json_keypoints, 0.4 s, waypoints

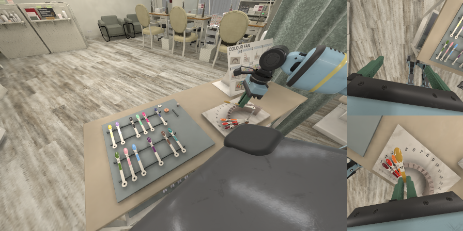R 332 -552 125, 7 8 -99, 66 -75 -1, 9. L 423 287 301, 0 0 -100, 0 -100 0, 110. Base. Head -37 47. Camera 198 -48 485, 54 -41 -73, -61 -79 0
{"right": {"points": [324.3, -561.2, 244.5, 322.9, -541.3, 125.3, 341.9, -562.9, 124.9]}, "left": {"points": [422.5, 287.4, 420.6, 422.7, 222.3, 300.6, 422.6, 352.3, 300.5]}, "base": [0.0, 0.0, 0.000], "head": [-0.652, 0.820]}

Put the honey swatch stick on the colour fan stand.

{"right": {"points": [314.3, -557.8, 229.7, 315.8, -541.0, 110.5, 329.0, -556.0, 110.2]}, "left": {"points": [422.5, 287.3, 420.5, 422.6, 222.3, 300.6, 422.6, 352.3, 300.5]}, "base": [0.0, 0.2, 0.000]}
